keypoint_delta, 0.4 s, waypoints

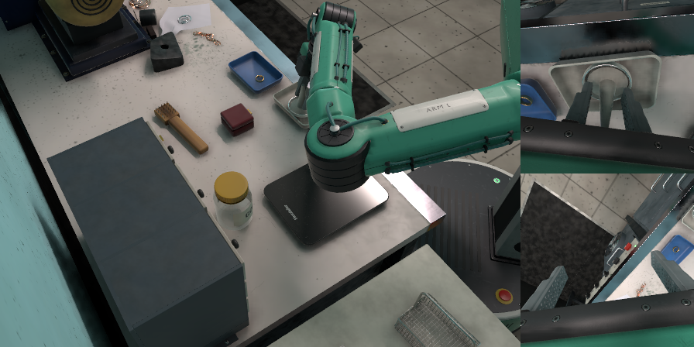R 163 591 1157, 0 100 0, -22 0 -98, 110. L 85 857 865, -27 96 -9, 30 0 -96, 38. Camera 893, -2 80 60, 100 2 0

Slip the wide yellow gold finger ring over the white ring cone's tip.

R500500500 L510441505505502502505501502
